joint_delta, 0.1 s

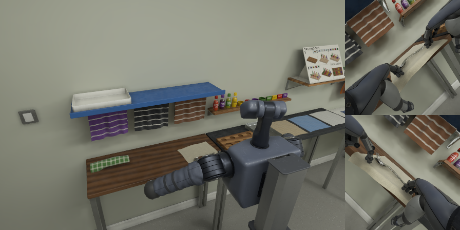R joints 58 46 -104 131 -16 -73 94, 440 -85 843, 41 11 -91, 87 25 42, 81, tips 15 -1 125, 21 95 126, 3 95 125, -13 95 122, -27 95 107. L joints 37 49 -88 135 -24 -75 85, 412 99 843, 43 -9 -90, -88 19 -44, 79, tips 15 1 124, 24 -93 126, 6 -94 126, -10 -41 66, -22 -39 60. Torso joints 682. Base. Camera -568 616 1816, 84 -29 -45, -32 -95 -1

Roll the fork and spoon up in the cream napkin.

R492500496504502495498486t500500500i501497500m500494500r500500500l500501500 L500499499498515499497485t500500500i500501500m500510500r500500499l500500499 B500500500
